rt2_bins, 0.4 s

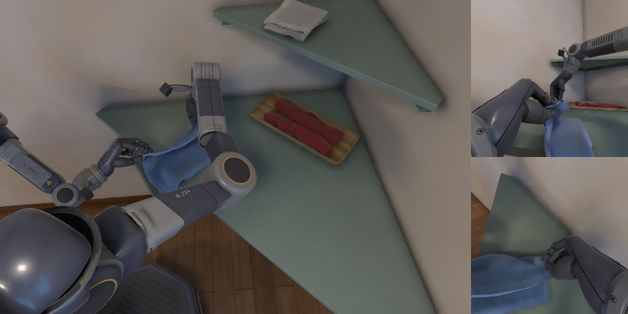R 602 -28 91, -24 -5 -97, 67 71 -21, 0, tips 15 49 122, 25 62 125, 4 40 121, -10 43 56, -22 42 51. L 427 28 109, 68 -61 -41, -65 -25 -71, 0, tips 15 -38 126, 24 -50 126, 6 -51 126, -10 -43 56, -22 -42 51. Base. Camera 99 -464 776, 51 30 -81, 45 -89 -5

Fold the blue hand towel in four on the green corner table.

0 128 127 128 128 128 128 254 128 128 128 128 128 128 128 128 128 128 128 128 128 128 128 128 128 128 128 128 128 253 128 128 128 128 128 128 128 128 128 128 128 128 128 128 128 128 128 128
